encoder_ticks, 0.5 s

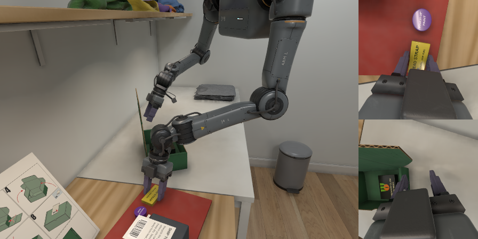R joints -4 36 -33 109 -18 -56 62, 424 -190 120, 50 10 -86, 6 -99 -8, 58. L joints 4 8 -16 77 9 -69 52, 484 249 26, 22 15 -96, 70 -71 5, 48. Torso joints 694. Base. Camera 553 844 582, -25 -87 -42, -96 28 -3
2001,2457,1677,3290,1838,1410,2750,58,2096,2136,1871,2926,2146,1265,2644,48,694,0,0,2048

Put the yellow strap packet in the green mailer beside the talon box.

2001,2456,1677,3290,1839,1410,2750,58,2087,2144,1872,2980,2151,1222,2638,42,694,0,0,2048
